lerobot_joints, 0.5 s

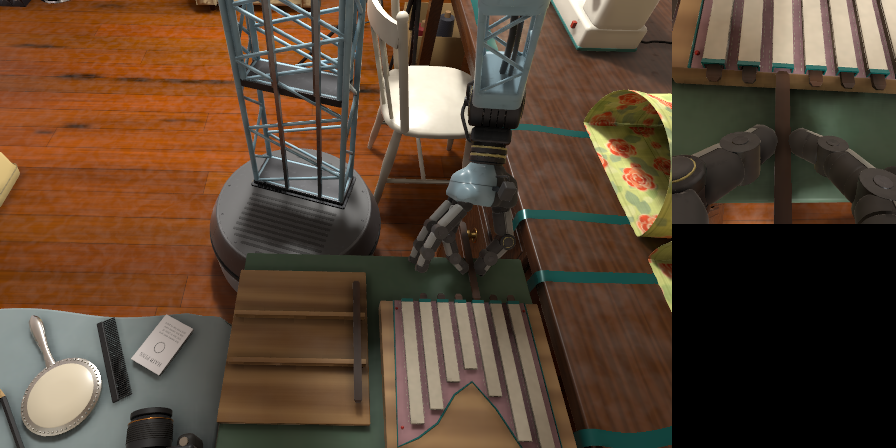R joints -47 84 27 106 49 -71 70, 401 521 44, 70 13 -71, 25 -97 7, 7, tips 0 -17 176, 30 94 176, 0 13 178, -30 95 176. Torso joints 772. Camera 852 397 706, -56 -16 -81, -30 95 2
{"j1.pos": -46.6, "j2.pos": 84.5, "j3.pos": 27.0, "j4.pos": 106.0, "j5.pos": 49.4, "j6.pos": -70.7, "j7.pos": 69.8, "grip.pos": 4, "thumb_x.pos": 0.0, "thumb_y.pos": -17.1, "thumb_z.pos": 175.6, "index_x.pos": 30.3, "index_y.pos": 94.4, "index_z.pos": 176.1, "middle_x.pos": 0.0, "middle_y.pos": 13.0, "middle_z.pos": 177.8, "ring_x.pos": -30.3, "ring_y.pos": 94.5, "ring_z.pos": 176.4, "t1.pos": 772.4}

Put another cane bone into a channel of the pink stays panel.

{"j1.pos": -45.4, "j2.pos": 84.1, "j3.pos": 26.4, "j4.pos": 104.0, "j5.pos": 49.0, "j6.pos": -68.4, "j7.pos": 67.9, "grip.pos": 0, "thumb_x.pos": 0.0, "thumb_y.pos": -8.6, "thumb_z.pos": 172.5, "index_x.pos": 30.3, "index_y.pos": 93.8, "index_z.pos": 176.5, "middle_x.pos": 0.0, "middle_y.pos": -0.7, "middle_z.pos": 172.2, "ring_x.pos": -30.3, "ring_y.pos": 95.3, "ring_z.pos": 176.3, "t1.pos": 772.4}
